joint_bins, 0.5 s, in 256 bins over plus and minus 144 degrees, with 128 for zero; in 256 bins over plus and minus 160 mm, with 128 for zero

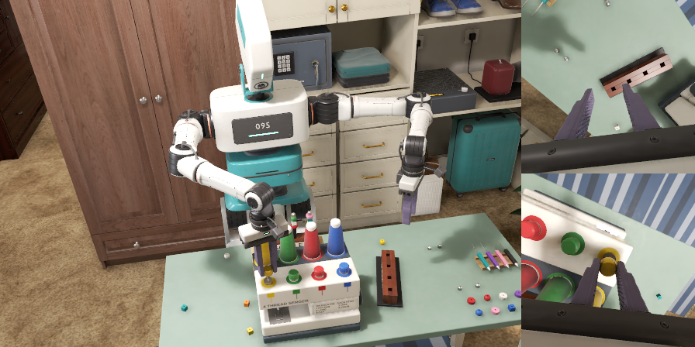R joints 99 7 -101 54 -77 88 -148, 577 -55 252, -1 -1 -100, 24 -97 0, 28. L joints 88 80 -85 107 -90 92 -99, 400 428 232, 0 0 -100, 82 -58 0, 50. Torso joints 394. Base. Camera 1663 -105 1270, -84 5 -54, 11 99 -9

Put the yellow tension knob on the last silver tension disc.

127 128 128 128 128 127 128 36 128 128 128 128 128 128 128 99 128 128 128 128
